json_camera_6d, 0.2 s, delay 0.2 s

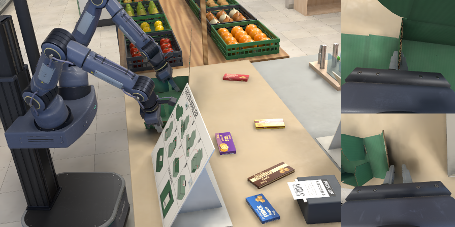R -41 49 1637, 25 60 76, -2 79 -61, 19. L 30 -117 2004, 55 74 38, -2 47 -88, 2. Base. Camera 859, -9 -88 -47
{"right": {"position": [-0.041, 0.049, 1.637], "rotation": [0.969, -0.131, -0.208, -0.025, 0.790, -0.612], "gripper": 0.019}, "left": {"position": [0.030, -0.117, 2.004], "rotation": [0.832, -0.479, -0.279, -0.022, 0.475, -0.880], "gripper": 0.002}, "base": [0.000, 0.000, 0.000]}

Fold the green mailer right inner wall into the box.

{"right": {"position": [-0.031, 0.014, 1.671], "rotation": [0.986, -0.080, -0.144, -0.022, 0.803, -0.596], "gripper": 0.052}, "left": {"position": [0.033, -0.107, 2.006], "rotation": [0.821, -0.491, -0.291, -0.031, 0.472, -0.881], "gripper": 0.000}, "base": [0.000, 0.000, 0.000]}
